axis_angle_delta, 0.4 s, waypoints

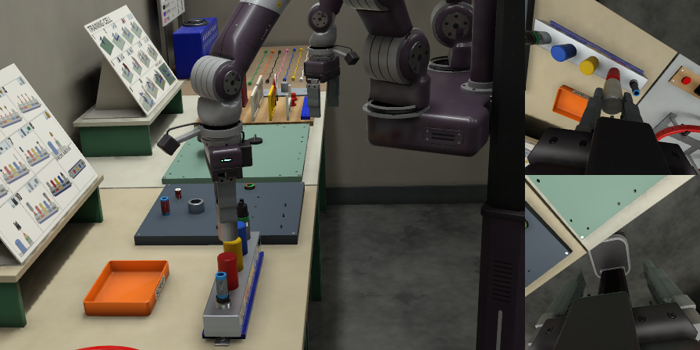R 351 -80 155, 0 0 -100, 0 -100 0, 94. L 199 602 173, 4 -4 -100, -66 75 -5, 32. Base. Camera -443 1526 648, 49 -80 -35, -86 -50 -6

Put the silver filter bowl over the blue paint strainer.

right position: 0.0 0.0 0.0; rotation: -0.46 0.89 -0.01 0.1
left position: -2.2 6.1 -2.3; rotation: -0.01 0.02 1.00 12.2; gripper: 0.0
base: 0.0 0.0 0.0
